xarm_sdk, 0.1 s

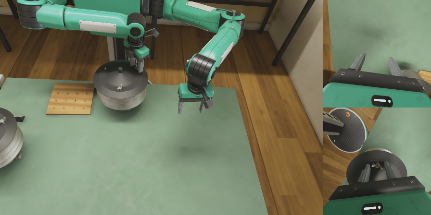R 421 194 204, -1 1 -100, 63 77 0, 42. L 654 437 243, 0 1 -100, 22 -98 -1, 70. Camera 1215 336 945, -62 -1 -79, -11 99 8
right.set_servo_cartesian([420.9, 193.8, 204.4, -179.8, -0.7, 140.6])
right.set_gripper_position(328)
left.set_servo_cartesian([653.9, 437.1, 243.0, -179.6, -0.2, 12.5])
left.set_gripper_position(544)

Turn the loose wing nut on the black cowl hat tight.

right.set_servo_cartesian([420.9, 193.6, 204.7, -180.3, -0.4, 168.3])
left.set_servo_cartesian([653.7, 437.4, 242.9, -179.6, -0.2, 12.5])
